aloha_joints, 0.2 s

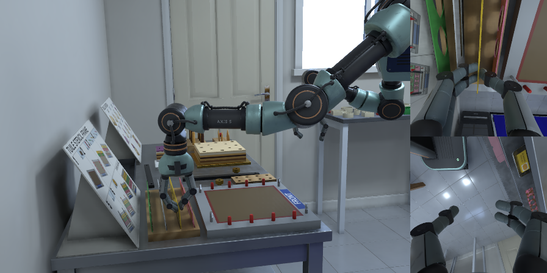R joints -9 25 128 27 -114 15, 346 -300 122, 1 0 -100, 100 3 1, 64, tips 0 -45 144, 12 36 136, -12 36 136. L joints 40 20 50 20 -90 18, 606 408 70, 4 -7 -100, -86 -51 0, 0, tips 0 7 144, 12 -7 146, -12 -6 145. Torso joints 849. Base. Camera 176 1298 450, 36 -91 -20, -93 -36 -3
[0.698, 0.349, 0.865, 0.348, -1.565, 0.310, 0.00, 0.000, 0.007, 0.144, 0.012, -0.007, 0.146, -0.012, -0.006, 0.145, -0.165, 0.436, 2.237, 0.477, -1.993, 0.263, 0.50, 0.000, -0.045, 0.144, 0.012, 0.036, 0.136, -0.012, 0.036, 0.136, 0.849, 0.000, 0.000, 0.000]

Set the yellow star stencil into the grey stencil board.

[0.701, 0.371, 0.997, 0.368, -1.697, 0.345, 0.00, 0.000, -0.013, 0.132, 0.012, 0.009, 0.138, -0.012, 0.010, 0.138, -0.172, 0.432, 2.234, 0.469, -1.984, 0.258, 0.43, 0.000, -0.038, 0.135, 0.012, 0.034, 0.133, -0.012, 0.034, 0.133, 0.850, 0.000, 0.000, 0.000]
